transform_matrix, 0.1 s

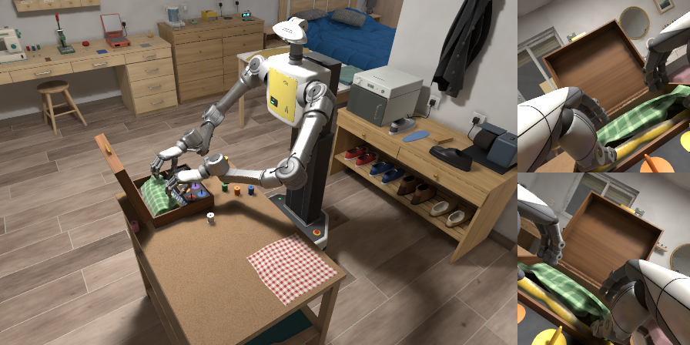R 744 -68 88, 48 18 -86, 86 7 50, 45, tips 13 20 134, 25 82 135, 7 79 137, -12 81 132. L 744 75 88, 48 -18 -86, -86 8 -50, 42, tips 14 -21 134, 25 -79 136, 7 -78 136, -11 -79 132. Base. Camera 1102 1227 1054, -46 -66 -59, -83 56 2
right matrix: -0.152 0.862 0.484 0.744 0.981 0.073 0.177 -0.068 0.117 0.502 -0.857 0.088; gripper: 0.045; thumb: 0.013 0.020 0.134; index: 0.025 0.082 0.135; middle: 0.007 0.079 0.137; ring: -0.012 0.081 0.132
left matrix: -0.160 -0.863 0.478 0.744 -0.980 0.081 -0.182 0.075 0.118 -0.498 -0.859 0.088; gripper: 0.042; thumb: 0.014 -0.021 0.134; index: 0.025 -0.079 0.136; middle: 0.007 -0.078 0.136; ring: -0.011 -0.079 0.132
base: 0.000 0.000 0.000

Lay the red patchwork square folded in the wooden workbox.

right matrix: -0.151 0.864 0.480 0.744 0.981 0.073 0.177 -0.068 0.118 0.498 -0.859 0.089; gripper: 0.050; thumb: 0.013 0.017 0.134; index: 0.025 0.083 0.135; middle: 0.007 0.083 0.135; ring: -0.012 0.084 0.131
left matrix: -0.160 -0.863 0.479 0.744 -0.980 0.081 -0.182 0.075 0.119 -0.498 -0.859 0.089; gripper: 0.051; thumb: 0.013 -0.017 0.134; index: 0.025 -0.084 0.135; middle: 0.006 -0.083 0.135; ring: -0.011 -0.084 0.131
